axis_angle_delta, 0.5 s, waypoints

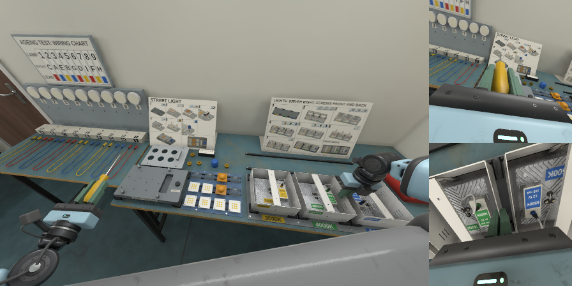R 337 -591 69, 1 1 -100, -26 -96 -1, 2. L 420 330 221, 98 -19 0, -19 -98 0, 27. Base. Head -8 42. Camera 113 -11 637, 74 -10 -67, -14 -99 0

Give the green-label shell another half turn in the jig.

right position: -0.1 0.1 -0.2; gripper: 1.3
left position: 0.0 0.0 0.0; gripper: 0.0
base: 0.0 0.0 0.0
head: -0.1 -0.1
